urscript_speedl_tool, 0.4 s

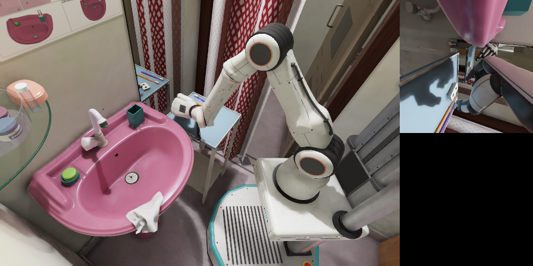R -16 815 881, 19 57 80, -97 -1 24, 47, tips 21 19 176, 21 113 178, 9 62 105, -14 57 94, -30 55 85. Base. Camera 1572, 5 75 65, 100 -7 0

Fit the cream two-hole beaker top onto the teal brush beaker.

speedl(in_tool([0.007, 0.001, 0.027, -0.02, 0.00, -0.01]), a=5)
rq_move(166)
set_thumb([0.000, 0.000, 0.000])
set_index([0.000, 0.000, 0.000])
set_middle([0.000, 0.000, 0.000])
set_ring([0.000, 0.000, 0.000])
set_little([0.000, 0.000, 0.000])
set_base([0.000, 0.000, 0.000])
